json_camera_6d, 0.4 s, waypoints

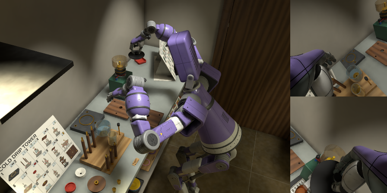R -64 -321 1863, 0 78 63, -99 -10 12, 17, tips 15 29 124, 24 61 126, 6 61 125, -10 43 56. L -129 41 1411, -1 77 64, 85 34 -41, 96, tips 15 24 116, 21 -118 117, 4 -119 118, -12 -119 114. Base. Camera 1313, 1 -77 -64
{"right": {"position": [-0.064, -0.321, 1.863], "rotation": [-0.154, 0.624, -0.766, -0.988, -0.096, 0.120], "gripper": 0.017, "thumb": [0.015, 0.029, 0.124], "index": [0.024, 0.061, 0.126], "middle": [0.006, 0.061, 0.125], "ring": [-0.010, 0.043, 0.056]}, "left": {"position": [-0.129, 0.041, 1.411], "rotation": [0.532, -0.535, 0.656, 0.847, 0.342, -0.408], "gripper": 0.096, "thumb": [0.015, 0.024, 0.116], "index": [0.021, -0.118, 0.117], "middle": [0.004, -0.119, 0.118], "ring": [-0.012, -0.119, 0.114]}, "base": [0.000, 0.000, 0.000]}

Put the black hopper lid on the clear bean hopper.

{"right": {"position": [-0.161, -0.330, 1.860], "rotation": [-0.155, 0.629, -0.761, -0.988, -0.104, 0.115], "gripper": 0.002, "thumb": [0.017, 0.049, 0.118], "index": [0.022, 0.050, 0.122], "middle": [0.006, 0.053, 0.121], "ring": [-0.010, 0.043, 0.056]}, "left": {"position": [-0.128, 0.041, 1.411], "rotation": [0.533, -0.536, 0.655, 0.846, 0.343, -0.408], "gripper": 0.096, "thumb": [0.015, 0.024, 0.116], "index": [0.022, -0.118, 0.117], "middle": [0.004, -0.118, 0.118], "ring": [-0.012, -0.119, 0.114]}, "base": [0.000, 0.000, 0.000]}
